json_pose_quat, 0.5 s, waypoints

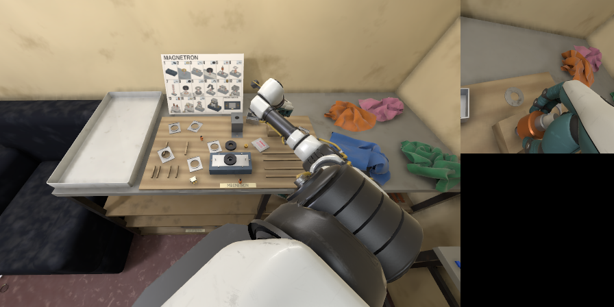R 382 -629 112, 0 0 -100, -3 -100 0, 32, tips 15 22 124, 24 69 125, 7 69 125, -9 41 59, -21 40 53. Base. Head -41 53. Camera 48 -55 676, 45 -39 -80, -65 -76 0
{"arm": {"position": [0.382, -0.629, 0.112], "rotation": [0.000, 1.000, -0.016, 0.002], "gripper": 0.032, "thumb": [0.015, 0.022, 0.124], "index": [0.024, 0.069, 0.125], "middle": [0.007, 0.069, 0.125], "ring": [-0.009, 0.041, 0.059], "little": [-0.021, 0.040, 0.053]}, "base": [0.000, 0.000, 0.000], "head": [-0.710, 0.926]}

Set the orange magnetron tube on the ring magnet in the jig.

{"arm": {"position": [0.378, -0.547, 0.156], "rotation": [0.000, 0.993, 0.121, 0.000], "gripper": 0.017, "thumb": [0.016, 0.039, 0.120], "index": [0.023, 0.061, 0.123], "middle": [0.006, 0.061, 0.123], "ring": [-0.010, 0.042, 0.056], "little": [-0.021, 0.041, 0.051]}, "head": [-0.709, 0.926]}
